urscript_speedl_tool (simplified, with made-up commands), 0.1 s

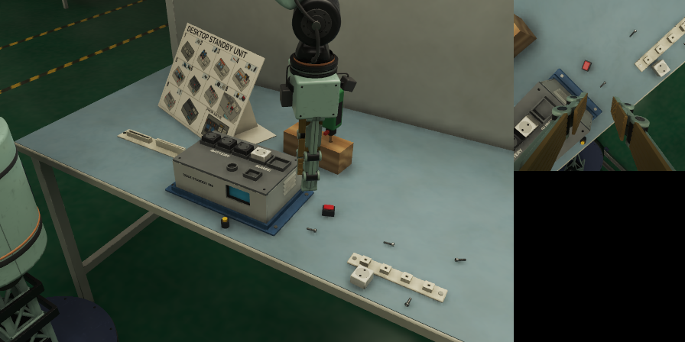R 95 595 865, -1 100 1, 9 2 -100, 50. Base. Camera 759, -1 56 83, 100 2 0

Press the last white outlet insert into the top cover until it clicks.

speedl(in_tool([0.074, 0.179, 0.025, 0.00, 0.03, -0.67]), a=5)
rq_move(183)
set_base([0.000, 0.000, 0.00])
